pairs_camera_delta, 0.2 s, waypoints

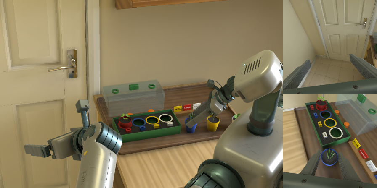R 210 111 1982, -65 55 53, 22 -54 82, 54. L -237 124 1246, -58 7 81, 77 -27 58, 128. Base. Camera 1248, 5 -83 -56

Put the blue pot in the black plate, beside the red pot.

R: position x=+0 y=+0 z=+0 rotation rx=+0.2 ry=-0.1 rz=-0.1 grip=-3 | L: position x=-1 y=+0 z=+0 | base forward=+0 left=+0 turn_left=+0.0
